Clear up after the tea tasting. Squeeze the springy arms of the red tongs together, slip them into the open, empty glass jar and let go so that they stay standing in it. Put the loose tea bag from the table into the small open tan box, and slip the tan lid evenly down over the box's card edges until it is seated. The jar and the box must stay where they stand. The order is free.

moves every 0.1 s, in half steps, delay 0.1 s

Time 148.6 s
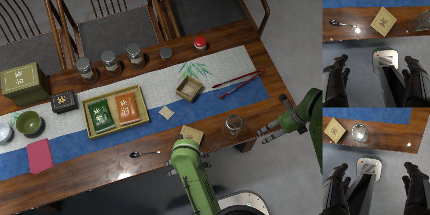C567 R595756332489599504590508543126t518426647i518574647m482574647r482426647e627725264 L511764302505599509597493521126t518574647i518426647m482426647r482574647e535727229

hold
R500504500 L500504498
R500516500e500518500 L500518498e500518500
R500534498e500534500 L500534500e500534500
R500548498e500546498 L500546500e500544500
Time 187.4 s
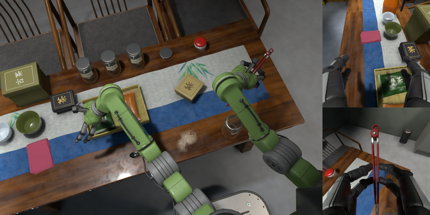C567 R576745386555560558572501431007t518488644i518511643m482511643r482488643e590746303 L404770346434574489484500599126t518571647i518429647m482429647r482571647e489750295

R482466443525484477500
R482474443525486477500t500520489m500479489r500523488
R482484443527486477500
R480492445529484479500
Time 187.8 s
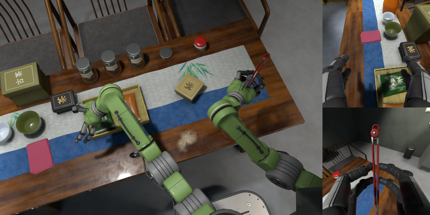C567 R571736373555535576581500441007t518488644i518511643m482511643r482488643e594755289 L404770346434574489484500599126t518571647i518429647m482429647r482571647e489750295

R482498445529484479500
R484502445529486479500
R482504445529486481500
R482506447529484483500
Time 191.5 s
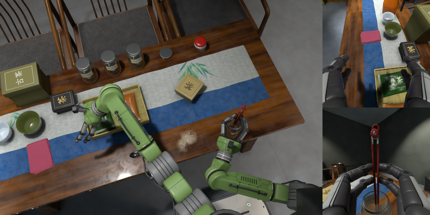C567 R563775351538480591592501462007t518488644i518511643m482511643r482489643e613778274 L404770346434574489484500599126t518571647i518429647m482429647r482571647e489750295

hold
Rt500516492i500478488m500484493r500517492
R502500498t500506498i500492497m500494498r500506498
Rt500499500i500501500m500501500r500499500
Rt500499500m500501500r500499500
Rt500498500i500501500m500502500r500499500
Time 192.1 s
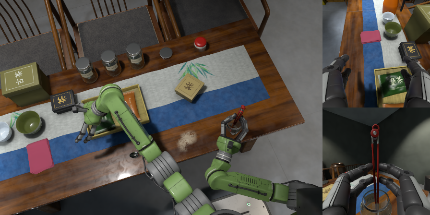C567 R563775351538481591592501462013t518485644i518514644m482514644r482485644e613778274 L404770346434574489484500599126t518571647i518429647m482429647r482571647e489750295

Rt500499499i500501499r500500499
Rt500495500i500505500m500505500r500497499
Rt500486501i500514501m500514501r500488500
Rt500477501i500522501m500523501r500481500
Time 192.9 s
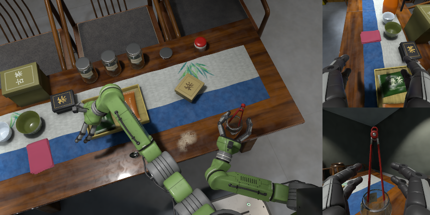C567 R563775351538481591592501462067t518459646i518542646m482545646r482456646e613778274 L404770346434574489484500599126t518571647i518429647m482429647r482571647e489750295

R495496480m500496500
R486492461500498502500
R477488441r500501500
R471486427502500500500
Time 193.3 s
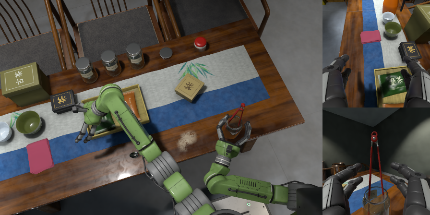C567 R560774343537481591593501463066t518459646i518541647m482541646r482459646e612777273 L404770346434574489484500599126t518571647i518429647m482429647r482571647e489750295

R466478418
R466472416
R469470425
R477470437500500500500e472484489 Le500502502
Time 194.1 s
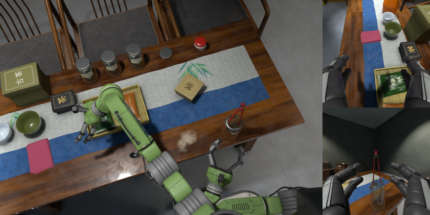C567 R549765319536480591593501463066t518459646i518541647m482541646r482459646e604774269 L404770346434574489484500599126t518571647i518429647m482429647r482571647e489750295

hold
hold
hold
hold
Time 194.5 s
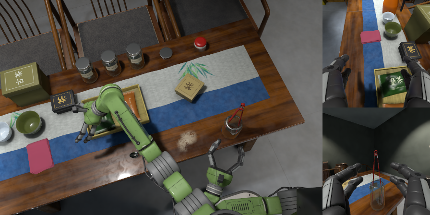C567 R550765319536480591593501463066t518459646i518541647m482541646r482459646e604774269 L404770346434574489484500599126t518571647i518429647m482429647r482571647e489750295

hold
hold
hold
hold
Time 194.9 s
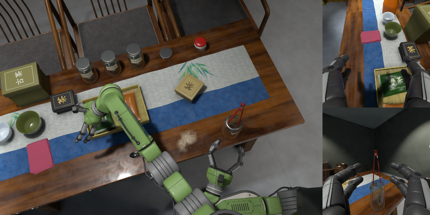C567 R550765319536480591593501463066t518459646i518541647m482541646r482459646e604774269 L404770346434574489484500599126t518571647i518429647m482429647r482571647e489750295

done
